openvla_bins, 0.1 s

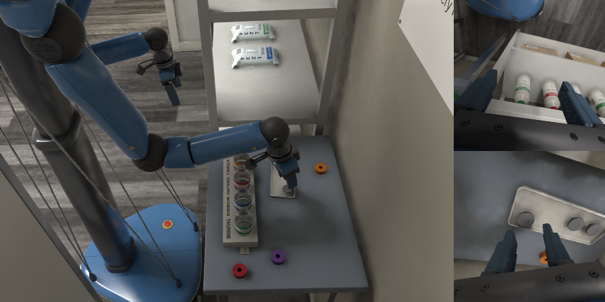R 180 80 1148, 27 58 77, -42 -65 63, 41. L -182 -209 1398, 19 66 72, -4 -73 68, 94. Base. Camera 962, -4 -68 -73

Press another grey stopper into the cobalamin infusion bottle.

129 130 130 128 128 128 112 128 128 128 128 128 128 255 128 128 128
